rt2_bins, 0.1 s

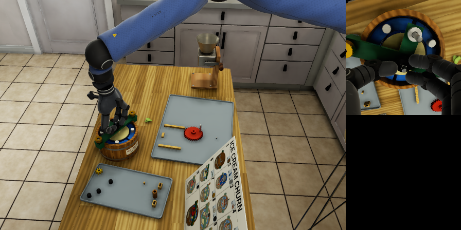R 956 -155 122, -7 -6 -100, -19 -98 7, 14, tips 0 -21 159, 15 17 160, -15 14 160. Base. Camera 581 627 947, 14 -73 -67, -98 -20 1

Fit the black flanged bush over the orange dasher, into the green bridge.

0 128 128 128 128 128 128 255 128 129 128 128 127 128 128 127 128 128 128 128
